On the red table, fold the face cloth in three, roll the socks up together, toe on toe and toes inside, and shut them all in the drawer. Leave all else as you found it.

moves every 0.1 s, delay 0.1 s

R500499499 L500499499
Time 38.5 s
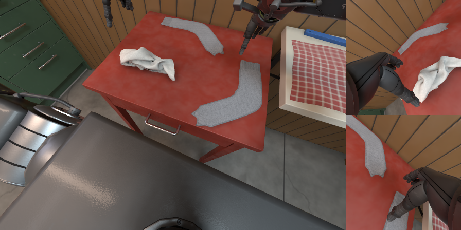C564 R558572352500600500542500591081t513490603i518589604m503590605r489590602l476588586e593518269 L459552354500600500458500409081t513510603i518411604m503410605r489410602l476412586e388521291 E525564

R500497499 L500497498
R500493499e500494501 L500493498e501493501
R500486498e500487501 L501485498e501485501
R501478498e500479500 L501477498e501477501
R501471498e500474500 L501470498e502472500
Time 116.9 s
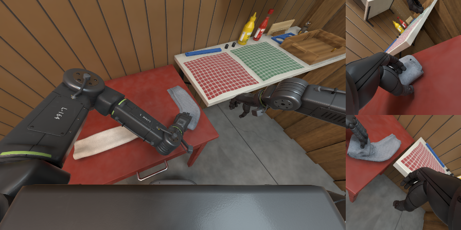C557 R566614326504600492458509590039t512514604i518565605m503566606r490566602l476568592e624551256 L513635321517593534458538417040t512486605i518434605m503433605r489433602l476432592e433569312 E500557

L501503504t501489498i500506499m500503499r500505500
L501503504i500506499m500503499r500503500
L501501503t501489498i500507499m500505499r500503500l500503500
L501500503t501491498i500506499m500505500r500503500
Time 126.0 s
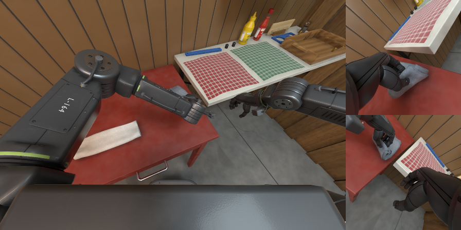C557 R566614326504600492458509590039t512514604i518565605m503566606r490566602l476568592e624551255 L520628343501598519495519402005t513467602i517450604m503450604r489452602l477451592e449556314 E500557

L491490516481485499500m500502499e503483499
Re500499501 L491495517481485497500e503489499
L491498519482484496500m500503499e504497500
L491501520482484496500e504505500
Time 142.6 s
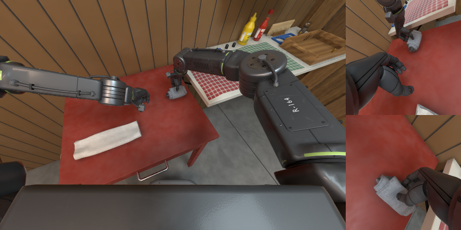C557 R502631375517593468458536583008t514532603i518552605m504552604r489549602l477550592e553557314 L466612332500600500468500405041t512487605i518434605m503434605r490434602l476432591e392538290 E500557

R496505503t500508497i500494498r501500500
R499502501499500499500t500503499i500497499m500499500r501502500l500502500
R500500501t499493501i500504501m500505501r500508500l500507500e487510497
R500500502t499490501i500506501m500506501r500508500l500509500e487510497
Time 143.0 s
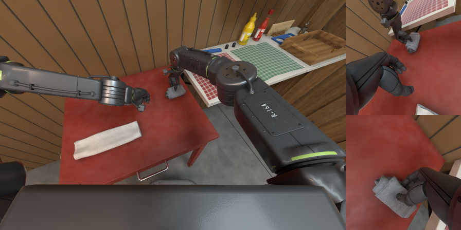C557 R500632377519591463458542581009t513530604i518552605m504552605r490550602l477551592e540564313 L466612332500600500468500405041t512487605i518434605m503434605r490434602l476432591e392538290 E500557

R500500502t499490501i500506501m500506501r500507500l500508500e487509497
R500500502t500489500i500507500m500506500r500507500l500507500e486507496
R501494501503501501500t500493500i500503500m500503500r500504500l500504500e507500501
R503486497508501503500t501490500i500506500m500506500r500507500l500507500
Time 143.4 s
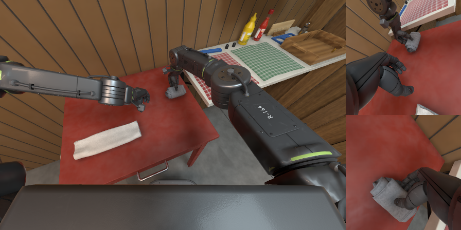C557 R499632378519591463458542581030t512517604i518560606m504559605r489560602l477562592e536566312 L466612332500600500468500405041t512487605i518434605m503434605r490434602l476432591e392538290 E500557

R505478493512500506500t500495500i500503500m500503500r500503500l500503500
R507473489515500508500t500493500i500507500m500508500r500507500l500506500
R507471486516500509500t500499500i500504500m500504500r500503500l500503500
R506471486516500509500t500496500i500508500m500508500r500507500l500505500
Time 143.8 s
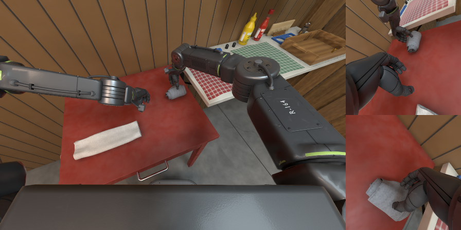C557 R500626377514596475457529585044t512509605i518566606m504566605r489567602l477568592e550561314 L466612332500600500468500405041t512487605i518434605m503434605r490434602l476432591e392538290 E500557

R504475487513500508500
R503483491508500506500r500504500
Rm500501500l500502500
hold
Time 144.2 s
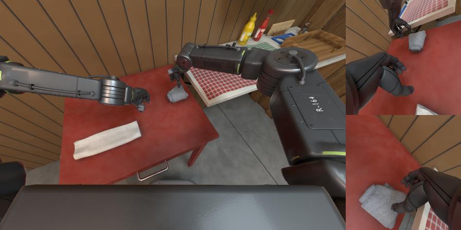C557 R501619375507599488455514588053t512507605i518572606m504572605r489572602l477572592e565555313 L466612332500600500468500405041t512487605i518434605m503434605r490434602l476432591e391538290 E500557

Rl500502500
hold
hold
hold
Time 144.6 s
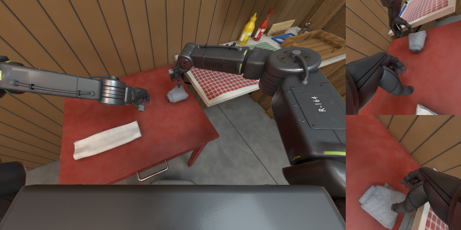C557 R501619375506599488455513588053t512506605i518572606m504572605r489572602l477574592e566554312 L466612332500600500468500405041t512487605i518434605m503434605r490434602l476432591e392538290 E500557

hold
hold
R501501496503499501500t500498500i500502500m500502500r500502500l500502499
R502503493505498502500t500497500i500503500m500503500r500504500l500503499e508497499
R503504491506498503500t500492500i500508500m500508500r500508500l500507498e511499497
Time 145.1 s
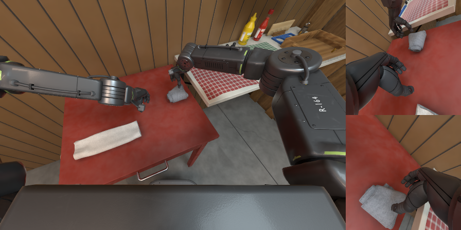C557 R501619374506599490455512588055t512505605i518573606m504573605r489573602l477575591e567554312 L466612332500600500468500405041t512487605i518434605m503434605r490434602l476432591e392538290 E500557

R503505490506497504500t500497500i500503500m500503500r500503500l501501500
R503505489506497504500t500494500i499506500m500506500r500506500l500504498
R502506489506497504500i499503500r500504500
R502505489507498504500t500492499i500508499m500509500r500508500l499508496
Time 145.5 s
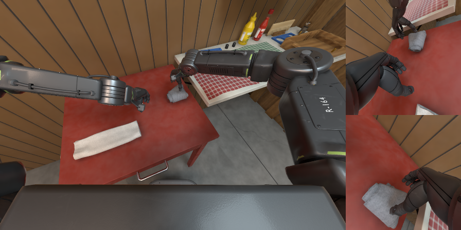C557 R502620372502600497452504587069t512499605i518581606m503580605r489580602l477579590e571554311 L466612332500600500468500405041t512487605i518434605m503434605r490434602l476432591e392538290 E500557

R502505489506498504500t500492499i500507499m500508500r500507500
Rr500506500l499507496
hold
R500501497501499501500
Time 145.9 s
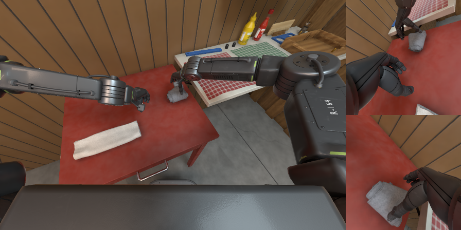C557 R502622369498600503450497587081t512490603i518588605m503588606r489589602l477584588e575555310 L466612332500600500468500405041t512487605i518434605m503434605r490434602l476432591e391538290 E500557

R500500498
hold
hold
R501509499
R501518499
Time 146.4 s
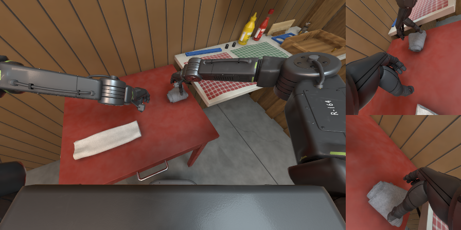C557 R502622369498600503449496586081t512490603i517587605m503588606r489589602l477585588e576555310 L466612332500600500468500405041t512487605i518434605m503434605r490434602l476432591e391538290 E500557

R500526499
R500528499e493516501
R500530498e492516501
R501528499
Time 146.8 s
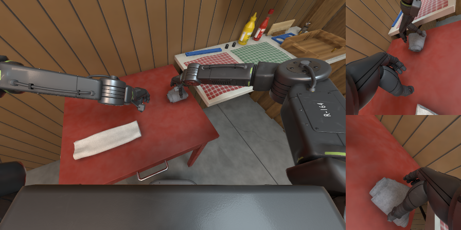C557 R502629369498600503449496586081t512490603i517587605m503588606r489589602l477585588e575560310 L466612332500600500468500405041t512487605i518434605m503434605r490434602l476432591e391538290 E500557

R501521498
hold
hold
Rt500507501i500497500m500498499r500498500l500497502
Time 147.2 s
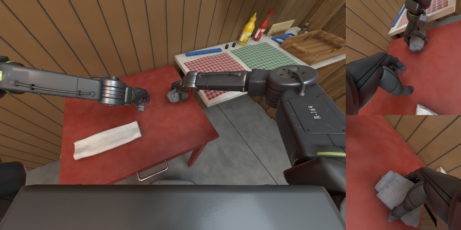C557 R502637369498600503449496586081t512490603i517587605m503588606r489589602l477585588e574564310 L466612332500600500468500405041t512487605i518434605m503434605r490434602l476432591e392538290 E500557

R500500499t500509501i500495500m500496499r500496500l500495503
Rm500495500r500496500
Rt500505500i500500499m500494500r500496500l500496502
Rt500505500m500494500r500496500l500495502
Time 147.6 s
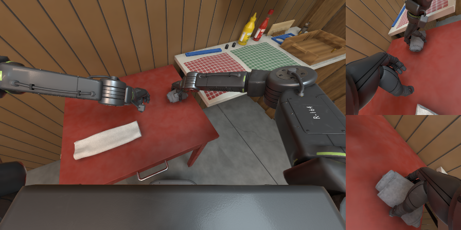C557 R502637369498600503449496586072t512498604i517580607m503585605r489586603l477579590e573564310 L466612332500600500468500405041t512487605i518434605m503434605r490434602l476432591e392538290 E500557

Rt500506500m500494500r500496500l500495501
Rt500506500i500508498m500494500r500496500l500495501
Rt500506500m500494500r500496500l500495500
Rt500506500m500495500r500496500l500495500
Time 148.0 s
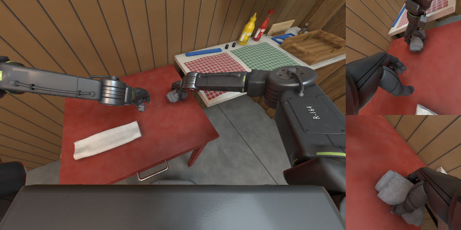C557 R502637369498600503449496586063t512504604i517581607m503578605r489581602l477573592e573564310 L466612332500600500468500405041t512487605i518434605m503434605r490434602l476432591e392538290 E500557

Rt500505500m500495500r500496500l500496500
Rt500505500m500495500r500496500l500496500
Rt500504500m500495500r500496500l500496500
Rt500504500m500495500r500496500l500496500
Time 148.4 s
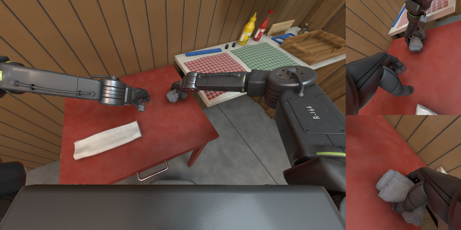C557 R502637369498600503449496586058t513509604i517587605m503572605r489576602l477568592e573564310 L466612332500600500468500405041t512487605i518434605m503434605r490434602l476432591e392538290 E500557

Rt500504500m500495500r500496500l500495500
Rm500495500r500495500l500495500
Rt500503500m500495500r500495500l500495500
Rt500503500m500496500r500495500l500495500
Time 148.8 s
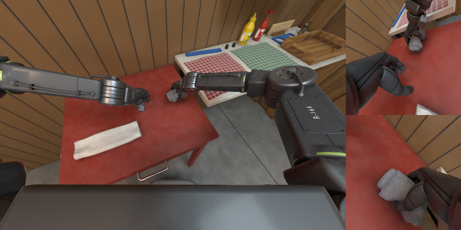C557 R502637369498600503449496586052t513513604i517587605m503567605r489571602l477562592e573564310 L466612332500600500468500405041t512487605i518434605m503434605r490434602l476432591e392538290 E500557

Rt500503500m500496500r500495500l500495500
Rt500503500m500496500r500495500l500495500
Rt500503500m500496500r500495500l500495500
Rt500504500m500496500r500494500l500494500
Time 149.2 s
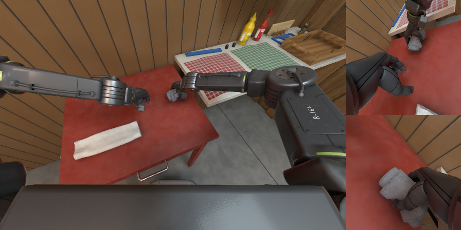C557 R502637369498600503449496586048t513515605i517587605m503562605r489565602l477556592e573564310 L466612332500600500468500405041t512487605i518434605m503434605r490434602l476432591e392538290 E500557

Rm500495500r500494500l500494500
Rt499504500r500494500l501494500
Rt499504500m500495500r500494500l501494500
Rt499505500m500495500r500494499l501494500
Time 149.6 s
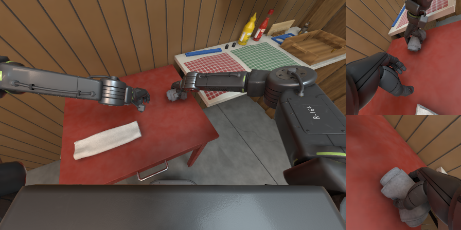C557 R502637369498600503449496586043t513517605i517587605m503558605r489558603l476549592e573564310 L466612332500600500468500405041t512487605i518434605m503434605r490434602l476432591e392538290 E500557

Rt500505500m500495500r500494499l500494500
Rt500506500m500495500r500494500l500494499
Rt500506499m500494499r500495500
Rt499507499m500494499r500495500
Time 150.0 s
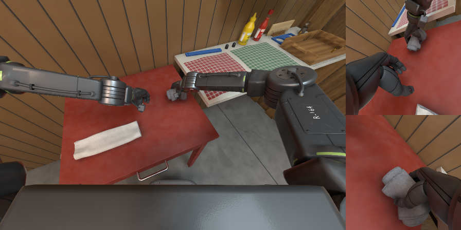C557 R502637369498600503449496586038t513520605i517587605m503554606r489551602l476542592e573564310 L466612332500600500468500405041t512487605i518434605m503434605r490434602l476432591e392538290 E500557

Rm500494499r500494500
Rt499501500m500494500r500494500
Rr500493499
Rm500493499r501493499
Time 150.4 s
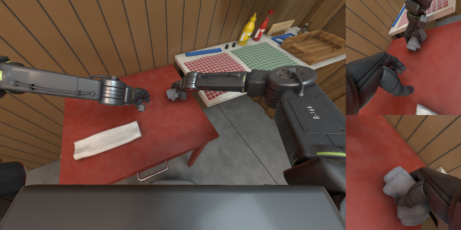C557 R502637369498600503449496586034t513522605i517587605m503550606r489546603l476540592e573564310 L466612332500600500468500405041t512487605i518434605m503434605r490434602l476432591e392538290 E500557

Rm500493499
Rm501493499
Rt500508499i500498501m501497499r499510500l499508501
Rt500514497i500495502m501497498r500519499l501522500
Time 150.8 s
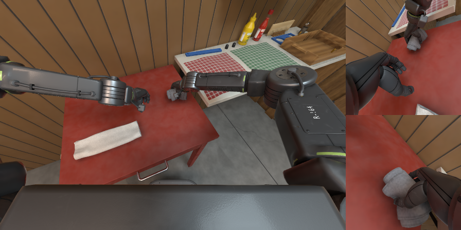C557 R502637369498600503449496586035t513519605i517587605m503545607r490541603l476540591e573564310 L466612332500600500468500405041t512487605i518434605m503434605r490434602l476432591e392538290 E500557

Rt501520495i500492502m500495497l501520500
Rt501519494i500493502
Rt500515495i500496501
hold
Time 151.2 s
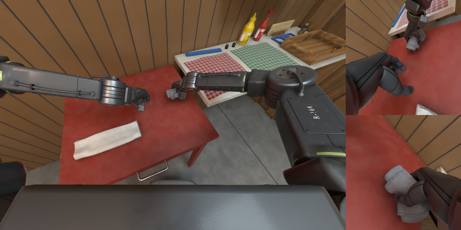C557 R502637369498600503449496586022t514528604i517578607m503546606r489559602l477561592e573564310 L466612332500600500468500405041t512487605i518434605m503434605r490434602l476432591e392538291 E500557

Rm501493497
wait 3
R502485496
R504469493
R508454489500502500500
R513447485500503499500e522467494
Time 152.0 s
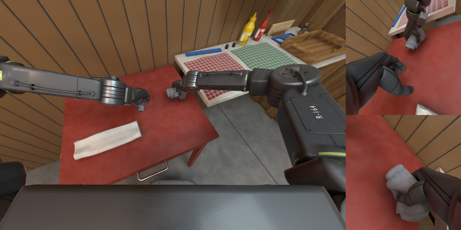C557 R503634368498600503449496586020t514530603i517578607m503547607r490560602l477562592e575562309 L466613332500600500468500405041t512487605i518434605m503434605r490434602l476432591e392538290 E500557

R519441482500505499500e526463490
R524441481499506499500e528464487
R520455485499505500500e523474488
hold
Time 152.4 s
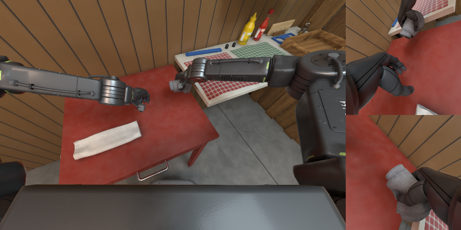C557 R508616364499600504453496588019t514531603i517578607m503547607r490560602l477562592e583551307 L466612332500600500468500405041t512487605i518434605m503434605r490434602l476432591e391538290 E500557

R505489495
hold
hold
hold
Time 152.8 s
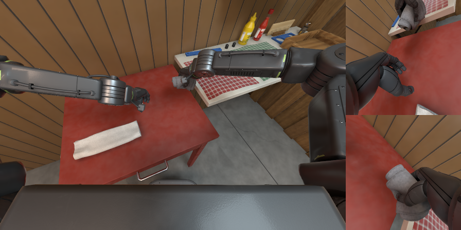C557 R510610362498600503455496589019t514531603i517578607m503547607r490560602l477562592e586548305 L466612332500600500468500405041t512487605i518434605m503434605r490434602l476432591e391538290 E500557

hold
hold
hold
B498499502
B497499504
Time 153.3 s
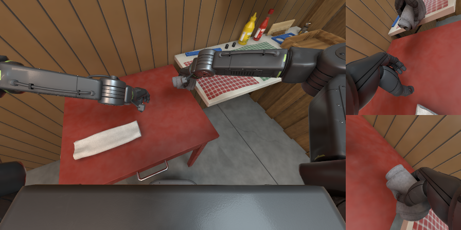C557 R510610362498600503455497589019t514531603i517578607m503547607r490560602l477562592e587548305 L466612332500600500468500405041t512487605i518434605m503434605r490434602l476432591e391538290 E500557

B496499505
B495499505
R500499499 B493498507
B493498508
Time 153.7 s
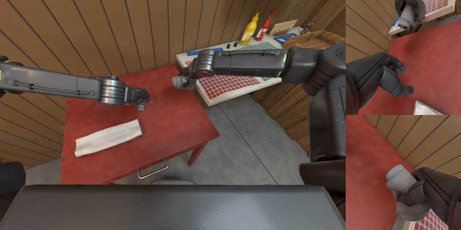C557 R510610362499600503455497589019t514531603i517578607m503547607r490560602l477562592e587548305 L466612332500600500468500405041t512487605i518434605m503434605r490434602l476432591e392538291 E500557

B492498509
B491497509
B491497510
B491497511
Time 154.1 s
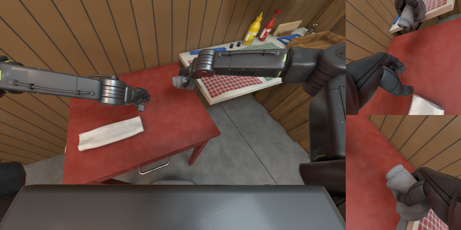C557 R510610362499600503455497589019t514531603i517578607m503547607r490560602l477562592e587548305 L466612332500600500468500405041t512487605i518434605m503434605r490434602l476432591e392538291 E500557

B490497511
B490497511
B490497511
B490497512
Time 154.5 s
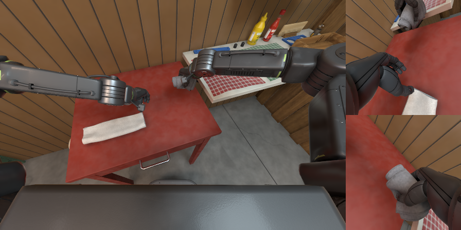C557 R510610362499600503455497589019t514531603i517578607m503547607r490560602l477562592e587548305 L466612332500600500468500405041t512487605i518434605m503434605r490434602l476432591e392538291 E500557

B490497511
B490497511
B491498510
B492498509
